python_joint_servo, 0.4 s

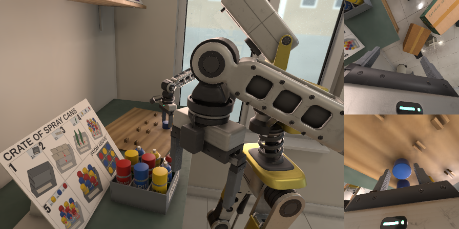R joints 94 88 -117 111 -98 69 3, 330 -428 40, -1 0 -100, 36 -93 0, 63. L joints 121 74 -97 100 -77 111 -118, 386 395 308, 0 0 -100, -57 82 0, 110. Torso joints 468. Base. Camera 496 709 566, -15 -91 -38, -99 14 6
right.servo_j([1.643, 1.537, -2.037, 1.932, -1.715, 1.212, 0.053])
right.gripper.move(0.063)
left.servo_j([2.105, 1.287, -1.692, 1.742, -1.351, 1.929, -2.055])
left.gripper.move(0.110)
torso.move(0.468)
base.move(0.000, 0.000, 0.000)

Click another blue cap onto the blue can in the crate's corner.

right.servo_j([1.612, 1.519, -2.052, 1.913, -1.727, 1.163, 0.058])
